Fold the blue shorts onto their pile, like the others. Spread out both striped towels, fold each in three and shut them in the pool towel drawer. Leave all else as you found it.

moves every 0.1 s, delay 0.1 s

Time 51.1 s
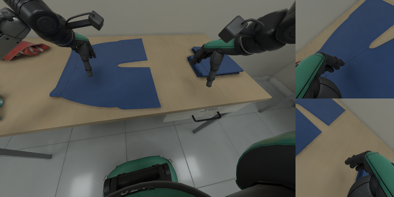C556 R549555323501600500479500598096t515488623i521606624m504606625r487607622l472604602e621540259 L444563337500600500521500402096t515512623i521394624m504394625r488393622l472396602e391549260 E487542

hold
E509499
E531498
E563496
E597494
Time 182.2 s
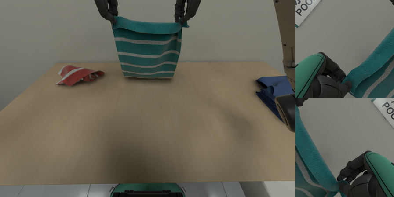C549 R527518353501585552459453578000t514545622i524557626m503561627r487550622l473552609e593546283 L469519354501585552462548421000t520452620i515438626m503446624r488449622l472447609e386509268 E500535

R500518477495500500500 L500517477495500500500e492505492
R500519476495500500500 L500520476494500500500e493504492
R500520476495500500500 L500520476495500500500
R500520476495500500500 L501519476495500500500
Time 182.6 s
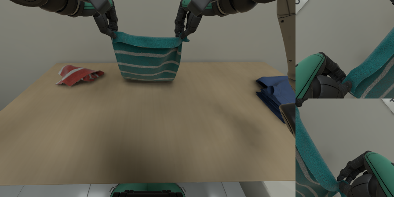C549 R527525344500588547459457580000t514545622i524557626m503561627r487550622l473552609e596548280 L469526345501588547462544418000t520452621i515438626m503446624r488449622l472447609e384510265 E500535

R500519476494500500500 L500520476494500500500i504525490
R500518477494500500500 L500519477494500500500
R500518479495500499500 L500518479495500500500
R500516481495500499500 L500516481496500500500
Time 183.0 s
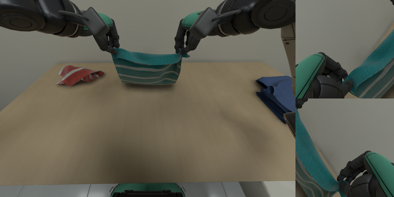C549 R527534334500591540459463583000t514545622i524557626m503561627r487550622l473552609e599552276 L469534335501592540462538415000t523453621i520438627m503448623r488449622l472447609e381513262 E500535

R500514483496500500500 L500514483496500501500
R500511486497500500500 L500511486496500501500
R500509489497500500500 L500509489497500500500
R500505493 L500506493
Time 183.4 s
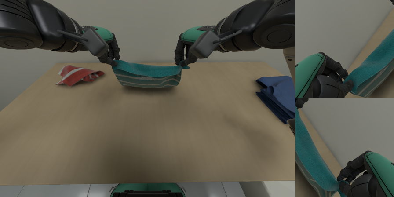C549 R527540327501594535459468585000t514545622i524557626m503561627r487550622l473552609e602555272 L469541327500594535462533413000t524453621i521438627m503448623r488449622l472447609e379515259 E500535

R500502497 L500502497499500500500
hold
hold
hold
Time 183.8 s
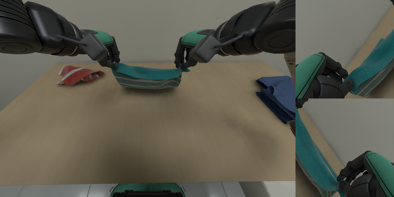C549 R527541326501594534459469586000t514545622i524557626m503561627r487550622l473552609e602555272 L469541327500594534462532413000t524453621i521438627m503448623r488449622l472447609e379515259 E500535

hold
hold
R499499500
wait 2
R500498500 L500499500
R500494505501500500500 L500495505501500500500
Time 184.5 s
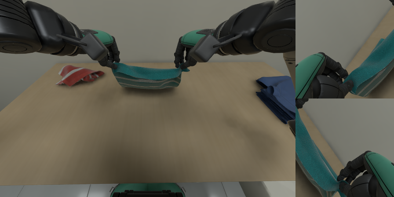C549 R526540326501594534459469586000t514545622i524557626m503561627r487550622l473552609e602555272 L469541327500594534462532413000t524453621i521438627m503448623r488449622l472447609e379515259 E500535

R500489510502500500500 L500489510502500500500
R500485515503500500500 L500484515503500500500
R500482517504500500500 L500482517504500500500e504493504
R500480520504500500500 L500479519505500500500e505492505
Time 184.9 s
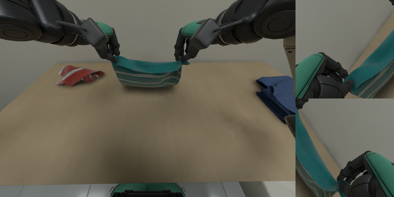C549 R526535331501593537458466584000t514545622i524557626m503561627r487550622l473552609e600553274 L469536332500593537462535414000t524453621i521438627m503448623r488449622l472447609e380514261 E500535

R500478521504500500500 L500477521505500500500e506492506
R500476523505500500500 L500476523505500500500
R500476524505500500500 L500477524505500500500
R500475525506500500500 L500475525505500500500
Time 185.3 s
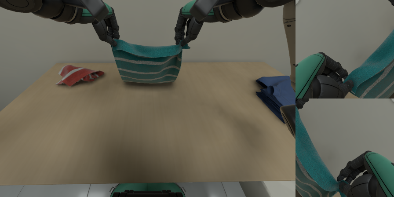C549 R526525342501590544458461582000t514545622i524557626m503561627r487550622l473552609e595548280 L469525342500590544462541417000t524452621i521438627m503448623r488449622l472447609e383510264 E500535

R499475524506500501500t506528484 L500475524505500500500m501505498
R500476524505500501500 L500475524505500500500
R500476524505500500500 L500476523505500500500
R500478523505500500500 L500478522504500499500r500501500l500501500
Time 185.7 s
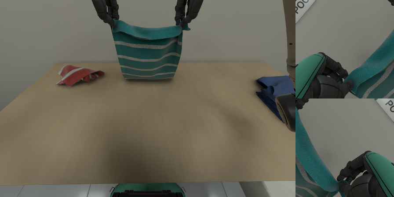C549 R526514353500587550458455579000t514545622i524557626m503561627r487550622l473552609e591543285 L469515353500587550462546420000t524452621i521438627m504448623r488449622l472447609e387508269 E500535

R500480521504500500500 L500480521504500499500e509491506
R500481520504500500500 L500481520504500500500e509492506
R500481519504501500500 L500481519504500500500
R500481520504500500500 L501482520504500500500
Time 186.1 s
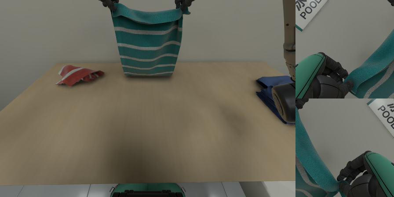C549 R526507361501584554458452577000t514545622i524557626m503561627r487550622l473552609e588539287 L469508361501584554462550422000t524452621i521438627m504448623r488450622l472448609e390505271 E500535

R500481521504500500500e493486505 L500481521504500500500m501505497
R500481521504500500500 L500481521503500500500
R500481520504500500500 L500481521503500500500
R500481520504500501500 L500482521504500500500t496476487
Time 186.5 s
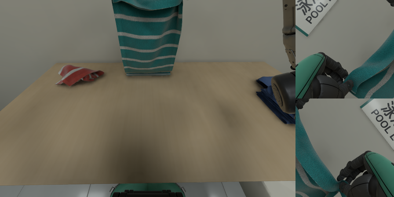C549 R527499370501582558458448574000t514545622i524557626m503561627r487550622l473552609e584534290 L469500370501582557462553424000t524452620i521438627m505448623r488450622l472448609e395503274 E500535

R500482521 L500482520504500500500
R500483520503500500500 L499483519503500500500
R500484518504500500500 L500483518503500500500m500506497
R500485517 L500485517503500499500i498526489e513492506
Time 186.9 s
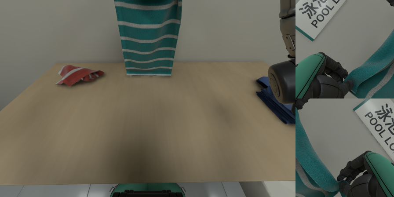C549 R526491380500579561458445572000t514545622i524557626m503561627r487550622l473552609e578527293 L469492380501579561462557427000t524452621i521437627m505448623r488450622l472448609e402501279 E500535

R500485516503501500500 L500486516503499499500e512493505
R500487513 L500487513503500500500
R500490511502500500500 L500490511t492474486i489524490
R500492509502500500500 L499492510501500500500t494474485i487522491r500501500l500501500
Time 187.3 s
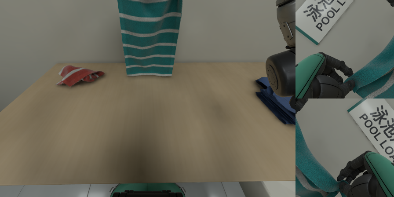C549 R527487386501578563458443571000t514545622i524557626m503561627r487550622l473552609e574524294 L469487386501577563462559429000t524453621i532441626m504452622r488450622l472448609e406499281 E500535

R500494507502500500500 L500494507
R500496504 L500496503501500500500t504480488i491521491m500502500
Li497525490
hold
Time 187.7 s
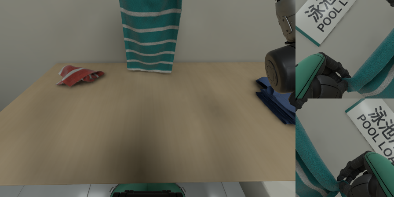C549 R527484389501577564458442570000t514545622i524557626m503561627r487550622l473552609e572521294 L469485389501577564462560429000t515447619i524439627m504453622r488451622l472449609e409499282 E500535

hold
hold
Li498527489
hold
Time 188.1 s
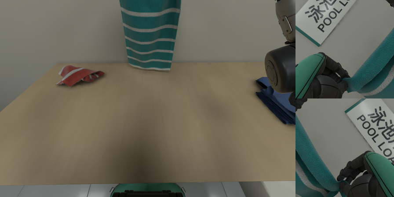C549 R527484389501577564458442570000t514545622i524557626m503561627r487550622l473552609e572521294 L469485389501577564462560429000t514447619i521438627m504452622r488451622l472449609e409499282 E500535

Lt505480488
L500499500r500501500l500501500
Lm500502499
hold
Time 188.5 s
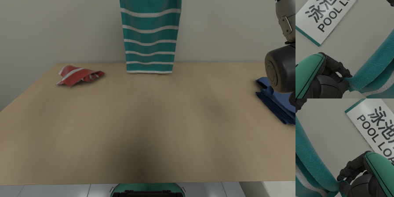C549 R527484389501577564458442570000t514545622i524557626m503561627r487550622l473552609e572521294 L469485389501577564462560429000t516447619i526439627m504453622r488451622l472449609e409499282 E500535

hold
hold
hold
hold
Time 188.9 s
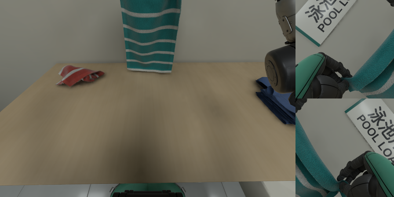C549 R527484389501577564458442570000t514545622i524557626m503561627r487550622l473552609e572521294 L469485389501577564462560429000t516447619i526439627m504453622r488452622l472450609e409499282 E500535

hold
R500501498 L500501498
R501503497 L501503497
R501505496 L502504496500499500500
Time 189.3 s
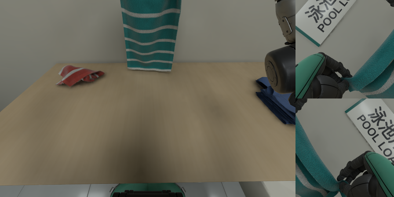C549 R527485388501577564458442570000t514545622i524557626m503561627r487550622l473552609e573522294 L469486389501577564462560429000t516447619i526439627m504453622r488452622l472450609e409499282 E500535

R501506495 L502505495
R501506493500500501500 L501505494
R502506492 L501506493
R501507490 L501506491
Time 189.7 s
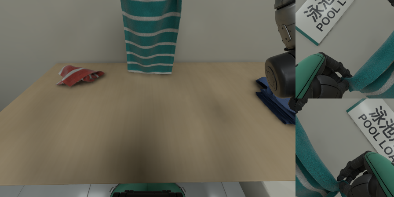C549 R527488386500576564459441570000t514545622i524557626m503561627r487550622l473552609e576526293 L470488386500577564463560429000t516447619i526439627m504453622r488452622l472450609e406500281 E500535

R500507488 L501507488
R500506486499500500500 L500507486
R500506484 L500507484499500500500
R500507482499500500500 L499507482
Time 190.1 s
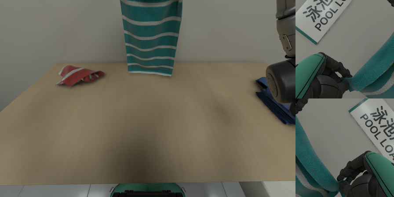C549 R527491380500577564459442570000t514545622i524557626m503561627r487550622l473552609e579529292 L470492381500577564463560429000t516447619i526439627m504453622r488452622l472450609e402501279 E500535

R500507481499500500500 L500507481499500500500
R500507480498500500500 L500507480498500501500e489500491
R500507480498500500500 L500507480e490499491
R500508479498500500500 L501507479498501500500e490500491
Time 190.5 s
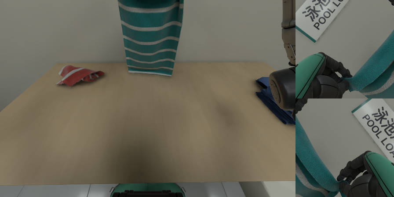C549 R527494373500578563459443571000t514545622i524557626m503561627r487550622l473552609e582532291 L470494373500578563462558428000t516447619i526439627m504453622r488452622l472450609e398502277 E500535

R500508478497500500500 L500508478497500500500e490501491
R500508478497500500500 L500508478496500500500
R500509478497500500500 L500509478
R500511478497500500500e510504494 L500511478497500500500
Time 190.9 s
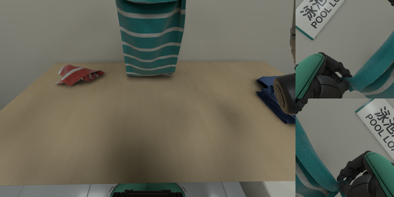C549 R527498362500580560459446573000t514545622i524557626m503561627r487550622l473552609e586535288 L470498363500580560462555426000t516447619i526439627m504453622r488452622l472450609e393502272 E500535

R500513479496500500500 L500513479496500500500
R500514479496500500500 L500514479496500500500
R500516479496500500500 L500517479496500500500
R500517480496500500500 L500518480496500500500
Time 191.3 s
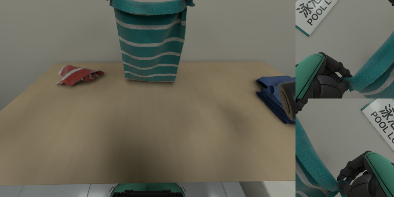C549 R527504353500583556459449576000t514545622i524557626m503561627r487550622l473552609e590538286 L470505354500583556462552423000t516448619i526439627m504453622r488452622l472450609e389504269 E500535

R500518480496500500500 L500518480496500500500
R500519480496500500500 L501518480496500500500
R500519481496500500500 L500519481496500500500e494501492
R500520481495500499500 L500520481495500500500e493502492
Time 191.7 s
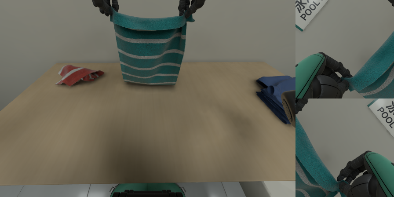C549 R527511346500586552459453578000t514545622i524557626m503561627r487550622l473552609e593542284 L470512346500585552463548421000t516448619i526439627m504453622r488452622l472450609e387506267 E500535

R500521481495500500500 L500521481495500500500
R500523480494500500500 L500523481494501500500
R500524480494500500500 L500525481494501500500
R499524481494500500500 L501525481494500500500
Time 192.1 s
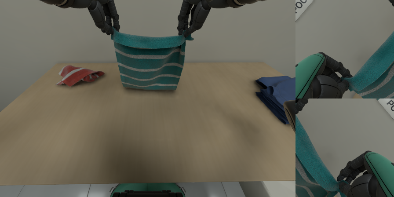C549 R527523336500590545459459582000t514545622i524557626m503561627r487550622l473552609e597547279 L470524337501590544462541417000t516448619i526439627m504453622r488452622l472450609e383510263 E500535

R500524482494500500500 L501524481494500501500
R500522483494500500500 L500522483494500501500
R500520485495500500500 L500520485495500500500
R500517488496500500500 L500516488496500500500
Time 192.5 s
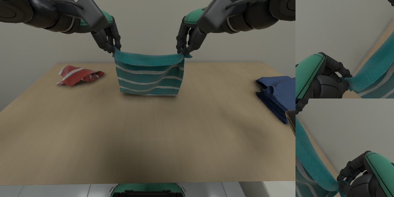C549 R527533329500593538459466585000t514545622i524557626m503561627r487550622l473552609e600552276 L470533330500593537462535414000t516448619i526439627m504453622r488452622l472450609e381512261 E500535

R500512491496499500500 L500512492497500500500
R500506496 L500507496498500500500
R500502499
hold
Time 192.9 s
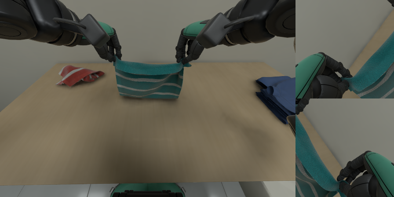C549 R527536327500594534458469585000t514545622i524557626m503561627r487550622l473552609e600553274 L470537327500594535462532413000t516448619i526439627m504453622r488452622l472450609e380513261 E500535

hold
hold
hold
hold
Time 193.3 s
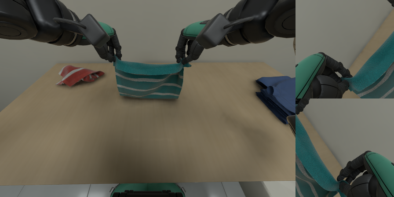C549 R527536327500594534458469585000t514545622i524557626m503561627r487550622l473552609e601553274 L470537328500594535462532413000t516448619i526439627m504453622r488452622l472450609e380513261 E500535

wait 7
R500499500
R500499502 L500500502 B499500500
R500500503 L500500503 B497500500
R500500504 L500499504e502495500 B495500500
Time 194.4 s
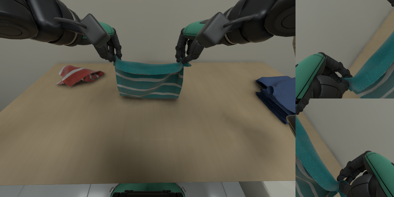C549 R527536327500594534458469585000t514545622i524557626m503561627r487550622l473552609e600553274 L470537328500594535462532413000t516448619i526439627m504453622r488452622l472450609e380513261 E500535

R500499505 L500499505e502496501 B494500500
R500499506 L500499506 B493500500
R500499508 L500499508 B491500500
R500500509 L500500509 B490500500
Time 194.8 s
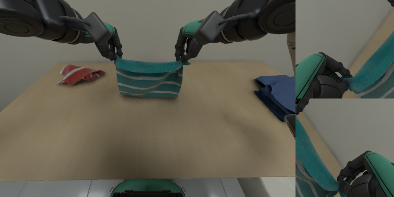C549 R527536330500594534458469585000t514545622i524557626m503561627r487550622l473552609e600553275 L470537331500594535462532413000t516448619i526439627m504453622r488452622l472450609e381512262 E500535

R500499510 L500499510 B489500500
R500499511 L500499511 B489500500
R500500513 L500499513 B487500500
R500500513 L500500513 B486500500
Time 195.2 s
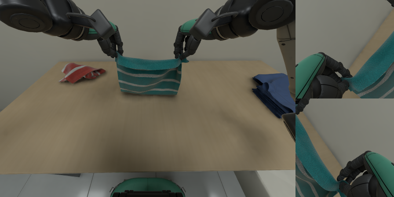C549 R527536335500594534458469585000t514545622i524557626m503561627r487550622l473552609e599553276 L470537335500594535462532413000t516448619i526439627m504453622r488452622l472450609e382513264 E500535

R500499514 L500500513 B485500501
R500498514 L500499514 B485500501
R500500515 L499499515 B485500500
R500500516 L500500516 B484500500
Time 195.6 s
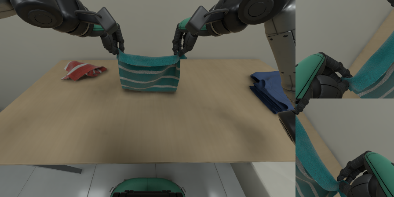C549 R527536341500594534458469585000t514545622i524557626m503561627r487550622l473552609e597553278 L470537342500594535462532413000t516448619i526439627m504453622r488452622l472450609e384513267 E500535

R500499516 L500500517 B483500500
R500499516501501500500 L500499516 B483500500
R500499516 L500498515e507496506 B483500500
R500500517 L500499517 B483500500
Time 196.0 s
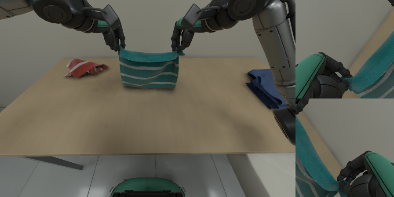C549 R527536348500594534459469586000t514545622i524557626m503561627r487550622l473552609e595552280 L470537349500594535462532413000t516448619i526439627m504453622r488452622l472450609e386513270 E500535

R500500517500500500500 L500500517 B483500500
R500499516 L500499516 B483500500
R500499516 L499499516 B483500500
R500499515 L500500516 B483500500
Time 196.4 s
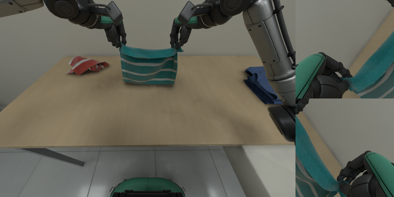C549 R527536356500594534459469586000t514545622i524557626m503561627r487550622l473552609e592551282 L470537357500594534462532413000t516448619i526439627m504453622r488452622l472450609e389512273 E500535

R500500515 L500500515 B484500500
R500500515 L500500515 B485500500
R500499515 L500499514 B486500500
R500499514 L500500513 B486500500
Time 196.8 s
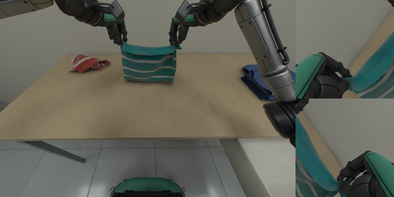C549 R527536362500594534459469586000t514545622i524557626m503561627r487550622l473552609e590551284 L470537363500594535462532413000t516448619i526439627m504453622r488452622l472450609e391512276 E500535

R500500512 L500500512 B487500500
R500500511 L500499511 B488500500
R500499510 L500499510e506495504 B489500501
R500499509 L500500510e505495503 B490500501
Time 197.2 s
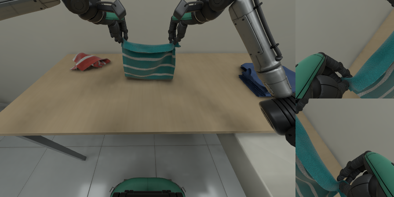C549 R527536368500594534459469586000t514545622i524557626m503561627r487550622l473552609e587549285 L470537368500594534462532413000t516448619i526439627m504453622r488452622l472450609e394512278 E500535

R500499508 L500499508e504499503 B491500500
R500501507 L500501507 B493500499
R500500506 L500499506 B494500500
R500500505 L500500505 B495500500
